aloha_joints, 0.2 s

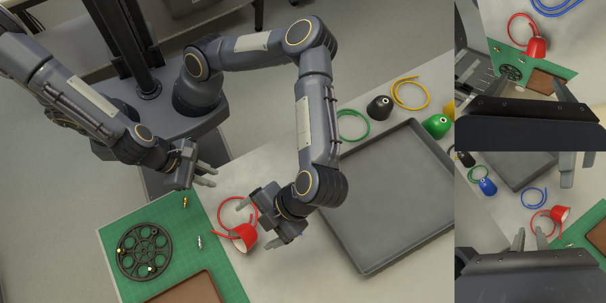R joints -61 26 -29 115 40 23 117, 401 95 1015, 30 57 -76, 89 -46 0, 22. L joints 26 44 52 67 -23 82 -49, 553 150 1040, -5 -51 -86, 93 29 -22, 95. Torso joints 489. Camera 678 89 1773, -40 8 -91, 34 94 -7
[0.451, 0.776, 0.907, 1.173, -0.398, 1.429, -0.860, 0.86, -1.062, 0.448, -0.504, 1.999, 0.693, 0.401, 2.040, 0.20, 0.489]

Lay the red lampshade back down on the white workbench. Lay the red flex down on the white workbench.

done
